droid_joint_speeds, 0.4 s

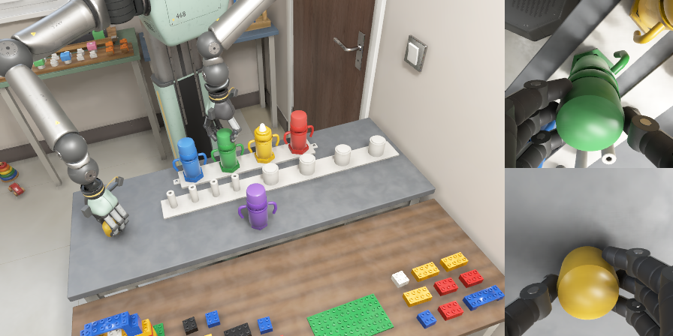R joints 84 77 -121 89 -53 -1 75, 397 -548 26, 0 1 -100, 89 45 0, 43, tips 0 -32 143, 23 20 145, 0 29 147, -23 21 146. L joints 100 -10 -114 92 -63 10 32, 404 -115 150, -3 0 -100, 94 34 -3, 46, tips 0 33 143, 23 -22 145, 0 -31 147, -23 -21 145. Torso joints 818. Base. Camera 1301 -601 933, -62 40 -68, 60 80 -7

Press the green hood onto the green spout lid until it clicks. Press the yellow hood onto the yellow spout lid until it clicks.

[0.01, 0.02, 0.00, 0.02, 0.00, -0.01, 0.00, 0.78, 0.000, 0.000, 0.000, 0.000, 0.000, 0.000, 0.000, 0.000, 0.000, 0.000, 0.000, 0.000, 0.05, 0.02, 0.06, 0.06, -0.04, 0.02, 0.03, 0.75, 0.000, 0.000, 0.000, 0.000, 0.000, 0.000, 0.000, 0.000, 0.000, 0.000, 0.000, 0.000, 0.000, 0.000, 0.000, 0.000]
